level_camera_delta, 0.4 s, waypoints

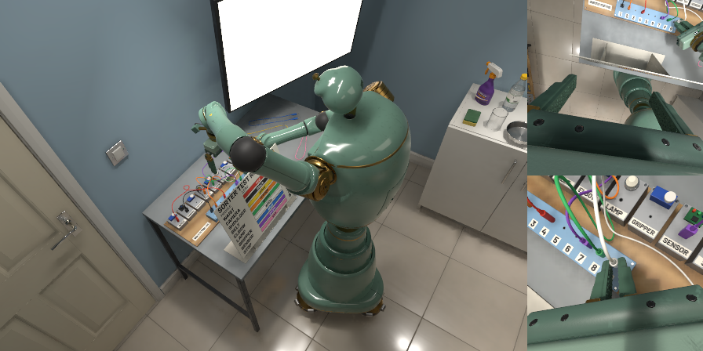R -225 1409 1210, -55 83 -9, -17 -1 99, 10. L -237 988 907, 0 100 0, 58 0 81, 110. Base. Camera 1487, -7 77 64, 100 10 0

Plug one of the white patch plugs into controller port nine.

R499505500500500501490 L500500500 B500500500
